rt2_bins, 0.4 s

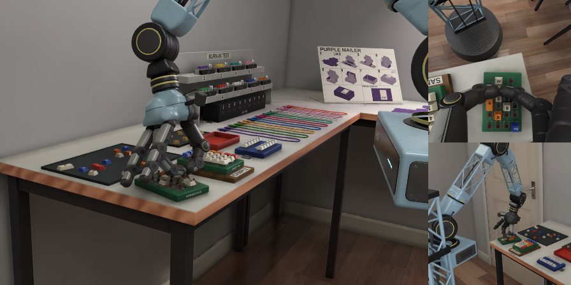R 550 -9 38, -32 21 -93, 52 85 1, 0, tips 0 -13 158, 30 123 159, 0 9 160, -30 124 157. Camera 286 900 340, 21 -95 -24, -97 -23 4

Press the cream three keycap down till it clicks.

0 128 130 122 126 130 128 255 128 128 127 128 124 131 128 126 127 128 122 133
